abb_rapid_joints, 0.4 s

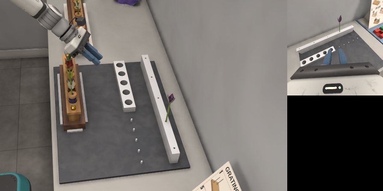R joints -17 14 125 -92 30 121, 605 54 276, 71 -30 -64, -39 -92 0, 22. Torso joints 562. Base. Camera 481 -999 1154, 21 68 -70, 98 -20 9
MoveAbsJ [-17.4,14.0,124.7,-91.8,29.9,120.5], vmax, fine, tool0;
g_MoveTo 22.0;
Set_torso [562.4];
Set_base [0.0,0.0,0.0];

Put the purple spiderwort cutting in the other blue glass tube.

MoveAbsJ [-9.8,25.6,112.4,-92.5,27.8,119.0], vmax, fine, tool0;
Set_base [0.1,0.0,0.0];
